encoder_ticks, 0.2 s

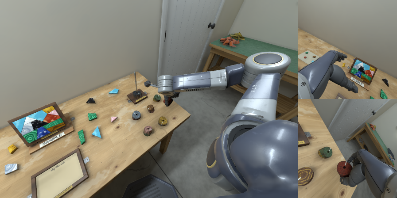R joints 52 98 -108 107 57 -85 106, 474 -303 891, -8 -7 -99, 69 -72 0, 33, tips 15 11 124, 15 73 125, 6 45 62, -10 43 56, -22 42 50. L joints 98 45 -31 130 62 -97 66, 361 421 1086, 66 -38 -64, -50 -87 0, 96, tips 15 12 123, 21 -106 124, 4 -106 125, -13 -107 122, -28 -104 102. Torso joints 535. Base. Head -21 48. Camera 106 -28 1394, 62 -24 -74, -36 -93 0
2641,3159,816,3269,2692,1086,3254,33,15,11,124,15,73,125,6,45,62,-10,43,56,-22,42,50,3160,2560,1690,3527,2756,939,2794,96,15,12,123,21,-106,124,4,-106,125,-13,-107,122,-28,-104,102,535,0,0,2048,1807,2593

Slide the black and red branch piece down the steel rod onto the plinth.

2704,3140,820,3313,2637,1136,3329,17,16,33,121,17,53,120,6,45,62,-10,44,55,-22,42,50,3162,2554,1688,3528,2753,941,2790,96,15,12,123,21,-106,124,4,-106,125,-13,-107,122,-28,-104,102,536,0,0,2048,1807,2593
